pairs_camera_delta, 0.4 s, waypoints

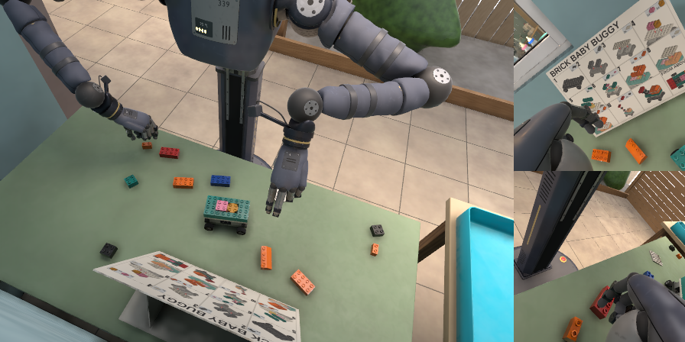R -382 -117 1058, -8 59 80, 99 -5 13, 36, tips 15 12 125, 15 82 125, 6 44 75, -10 40 66, -22 39 60. L 47 56 747, -8 58 81, 22 -78 58, 76, tips 15 -1 124, 24 -92 125, 7 -92 125, -10 -41 66, -21 -39 59. Base. Camera 883, 8 -58 -81

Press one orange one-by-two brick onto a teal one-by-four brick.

R: position x=-3 y=-3 z=+12 rotation rx=+0.3 ry=-1.8 rz=-2.7 grip=-1 thumb thumb_x=+0 thumb_y=+0 thumb_z=+0 index index_x=+0 index_y=+0 index_z=+0 middle middle_x=+0 middle_y=+0 middle_z=+0 ring ring_x=+0 ring_y=+0 ring_z=+0 little little_x=+0 little_y=+0 little_z=+0 | L: position x=+58 y=-19 z=-84 rotation rx=-0.4 ry=+2.5 rz=+3.3 grip=-1 thumb thumb_x=+0 thumb_y=+1 thumb_z=+0 index index_x=+0 index_y=+0 index_z=+0 middle middle_x=+0 middle_y=+0 middle_z=+0 ring ring_x=+0 ring_y=+0 ring_z=-1 little little_x=+0 little_y=+0 little_z=+0 | base forward=+0 left=+0 turn_left=+0.0
